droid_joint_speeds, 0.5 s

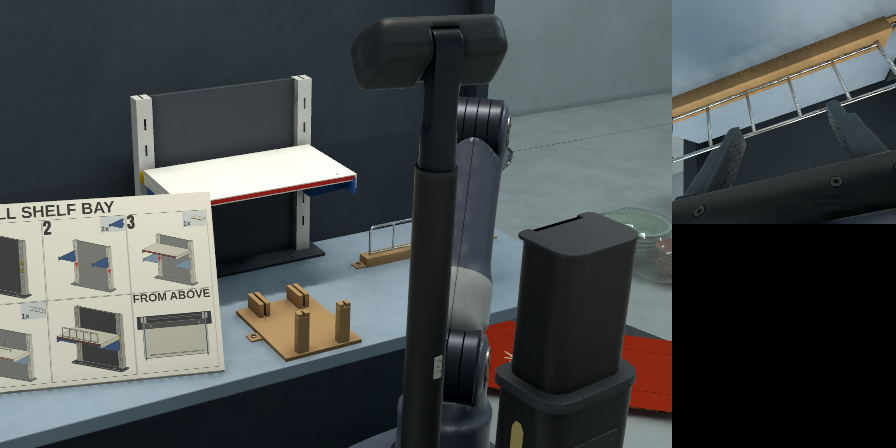R joints 48 40 70 40 47 -63, 551 -394 104, 66 -3 -75, 12 99 6, 78. Torso joints 321. Camera -985 972 923, 75 -54 -38, -58 -81 2

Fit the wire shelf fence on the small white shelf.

[-0.01, 0.06, -0.08, -0.08, -0.02, 0.00, 0.29, 0.000]
